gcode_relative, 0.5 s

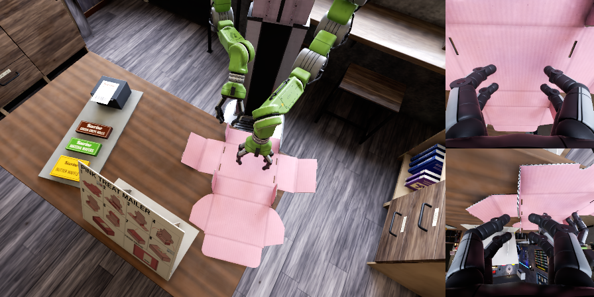R 427 -119 108, 71 -1 -71, 2 100 0, 29, tips 18 -23 147, 18 22 146, -18 23 146, -18 -23 147. L 549 11 47, 13 0 -99, 1 100 0, 80, tips 18 48 147, 18 -48 147, -18 -48 147, -18 48 147. Base. Camera 944 -49 880, -45 -7 -89, -22 98 3

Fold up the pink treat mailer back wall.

T1 G91 G1 X0.5 Y-1.6 Z-12.5 A0.0 B0.0 C0.3 S29.8
T2 G91 G1 X0.0 Y0.4 Z-9.7 A0.0 B0.0 C0.0 S80.1
